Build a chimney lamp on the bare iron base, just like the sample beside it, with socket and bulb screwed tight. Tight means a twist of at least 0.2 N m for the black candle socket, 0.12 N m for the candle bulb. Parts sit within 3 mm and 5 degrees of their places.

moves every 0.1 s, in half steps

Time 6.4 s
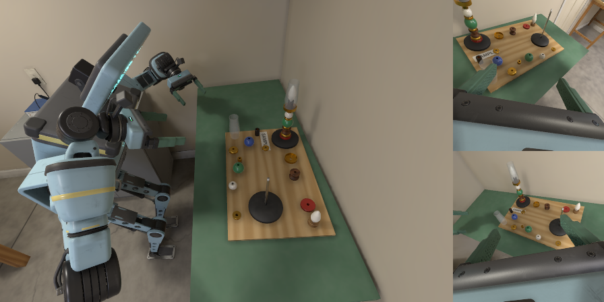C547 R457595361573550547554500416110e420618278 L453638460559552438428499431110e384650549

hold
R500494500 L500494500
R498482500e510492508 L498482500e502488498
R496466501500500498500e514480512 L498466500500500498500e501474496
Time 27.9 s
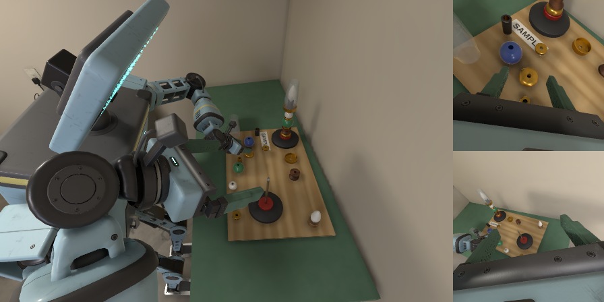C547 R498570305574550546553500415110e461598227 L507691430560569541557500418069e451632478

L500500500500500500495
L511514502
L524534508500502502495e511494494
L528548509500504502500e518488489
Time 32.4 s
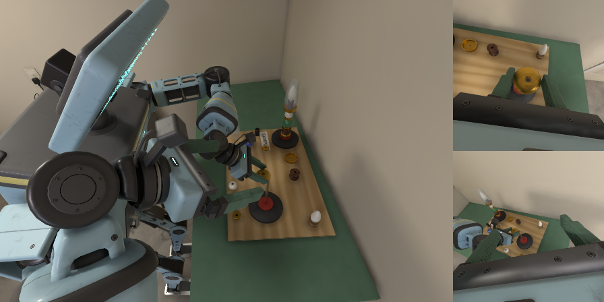C547 R498570305574550546553500415110e461598227 L520650357572569496494500400050e483607436

L524508500
L506510499
L500512500
L498512500e500500500
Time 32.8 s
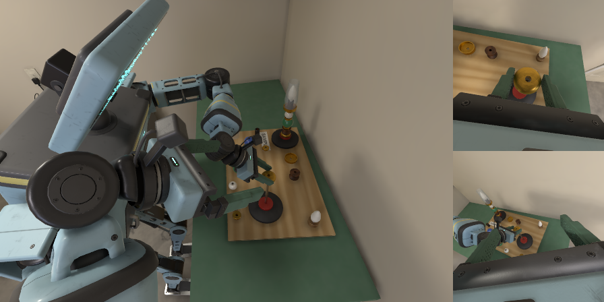C547 R498570305574550546553500415110e461598227 L524652357572569496494500400050e483609436

L500520500
L500530500
L498552500
L500568500
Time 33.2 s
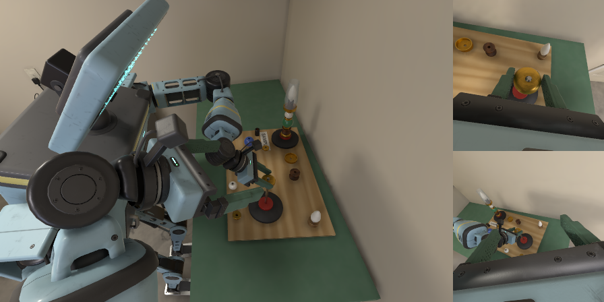C547 R498570305574550546553500415110e461598227 L524660357572569496494500400050e483612436

L500582500e497544494
L500588500e496544491
L498590500e495548493
L498588500e490550492
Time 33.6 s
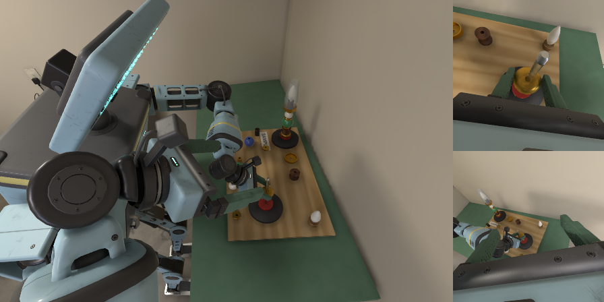C547 R498570305574550546553500415110e461598227 L524679357572569496494500400050e482622434

L500580500e490544492
L500564500
L498548500
L500528500500502500523
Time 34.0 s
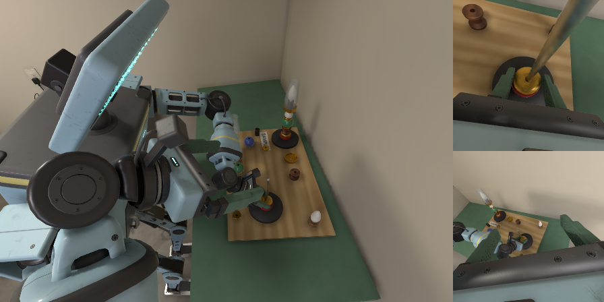C547 R498570305574550546553500415110e461598227 L524694357572569496494500400050e480631432

L500514502
L498504502
hold
hold
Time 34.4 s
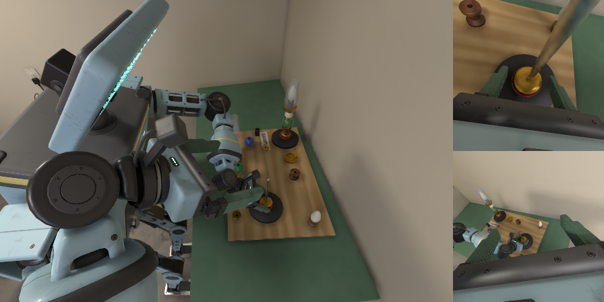C547 R498570305574550546553500415110e461598227 L524695357572569495493500400073e480632433

hold
L498476500
L496450499
L496426499e512456508
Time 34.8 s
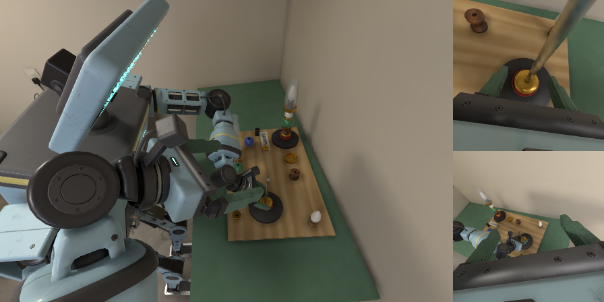C547 R498570305574550546553500415110e461598227 L523690357572569495493500400073e480629434

L492410499e512446508
L492398499e510444510
L492398501e508444509
L492400501e505444507
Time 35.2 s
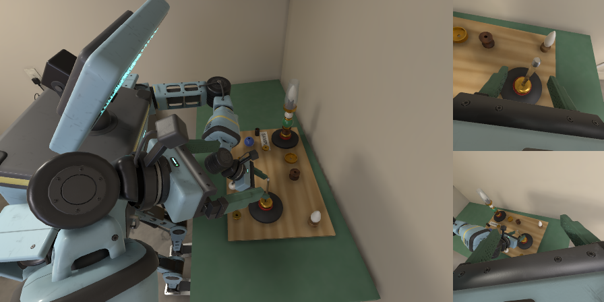C547 R498571305574550546553500415110e461599227 L521669357572569495493500400073e482617436

L494396499e503442506
L492398499e503444504
L492402501e500444502
L496414503
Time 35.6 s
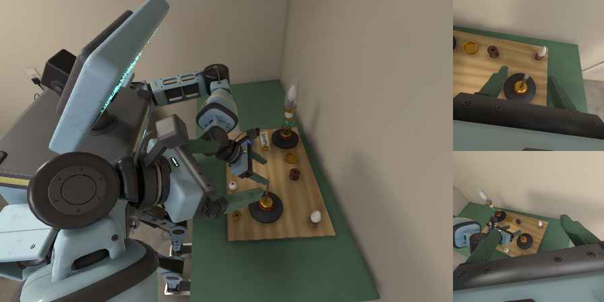C547 R498570305574550546553500415110e461598227 L520644358572569495493500400073e483605437

L501430506
L513464516500500502500
L527494528501500504497
L542524539499502506497
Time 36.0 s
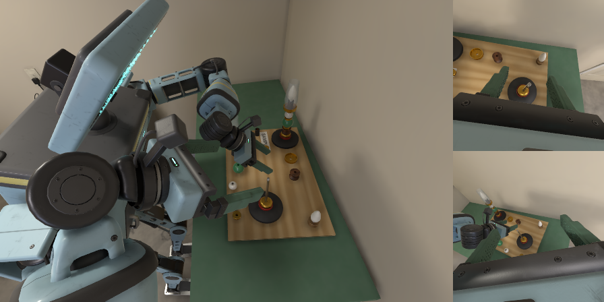C547 R498570305574550546553500415110e461598227 L523638362570571495493500400070e482600441

L551548548499502506500
L558560552501502506500
L561562554501504506500e484526537
L559564554501504506500e484524535
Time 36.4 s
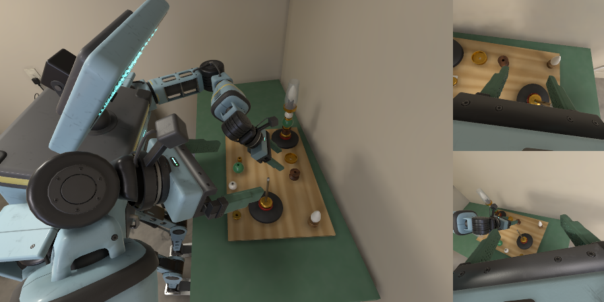C547 R498570305574550546553500415110e461598227 L536651373567574494491500400070e478606450

L559562554501502504497e485526529
L559564554501502506500
L561562554501504506500
L556566551499504506500
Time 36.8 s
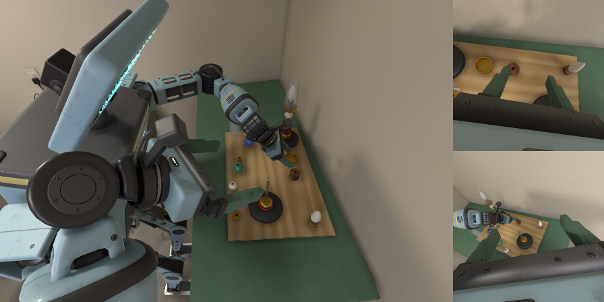C547 R498570305574550546553500415110e461598227 L549665385563577493488501401067e475612454

L552570550499502506500
L541578537501502506500
L527580526501504506500e502530489
L512566512e502522489
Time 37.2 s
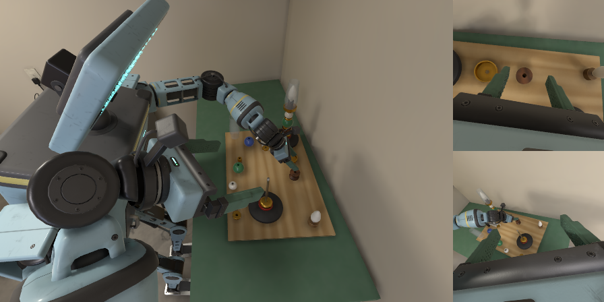C547 R498570305574550546553500415110e461598227 L557680392559580492486500401067e475619454

L505546505500500502500
L500522500
hold
hold
hold
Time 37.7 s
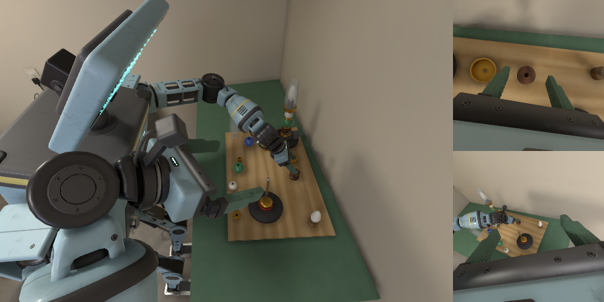C547 R498570305574550546553500415110e461598227 L557687393558581492486500401067e475622453

L508520499
L516540497
L516554497
L512552498
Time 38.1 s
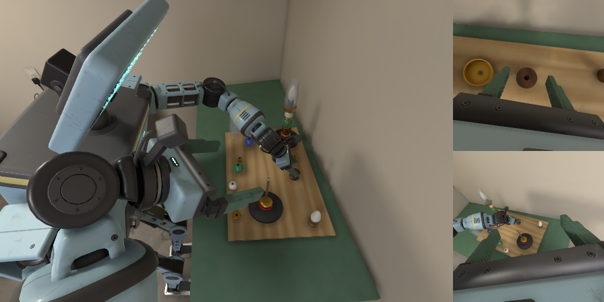C547 R498570305574550546553500415110e461598227 L559692393558581492486500401067e476626449

L506542501
L502526500
L500512500
hold
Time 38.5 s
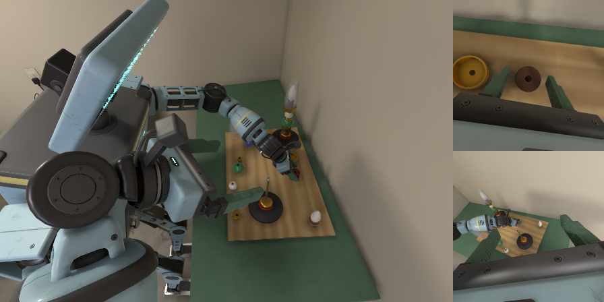C547 R498570305574550546553500415110e461598227 L561701392558581492486500401067e476630447

hold
L500500500500500500472
hold
hold
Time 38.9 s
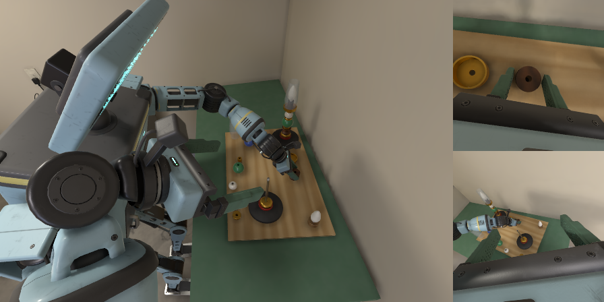C547 R498570305574550546553500415110e461598227 L561701392558581492486500401045e476630447

hold
hold
hold
L500500500500500500495
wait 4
L498478500
L493454497500502500500
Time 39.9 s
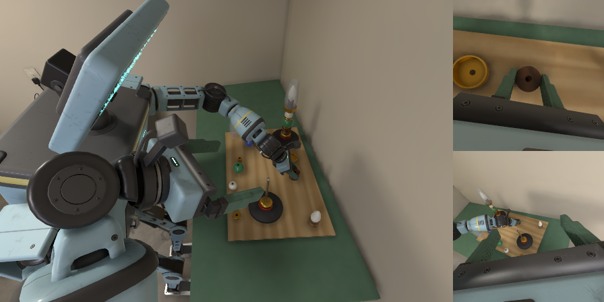C547 R498570305574550546553500415110e461598227 L560699392558581492486500401043e476629447

L482432489e502460522
L466424480500502500500
L448426473500502502500
L435436465500504502500
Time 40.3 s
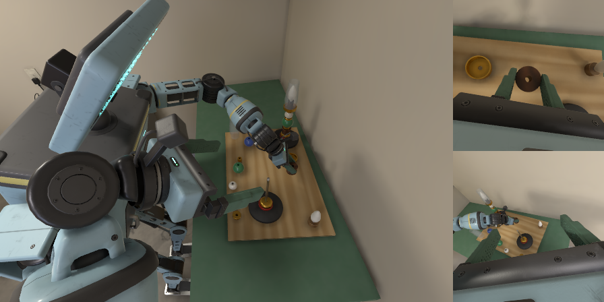C547 R498570305574550546553500415110e461598227 L553683389558581491485500401043e475621453

L428442462500504500500
L426446461500504500500e498472513
L425448459500506500500
L425446459
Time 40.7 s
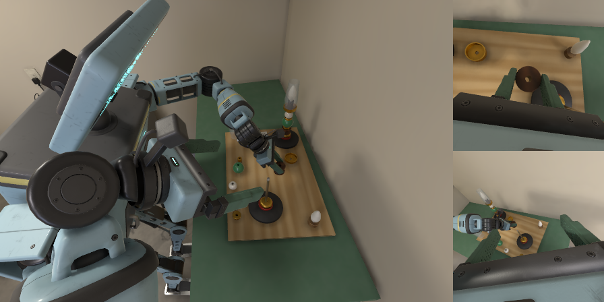C547 R498570305574550546553500415110e461598227 L537671380558581489481500402043e474615456

L423446459500504502500
L423448459500506502500
L425446459e510470486
L425446459500504500500e512466477
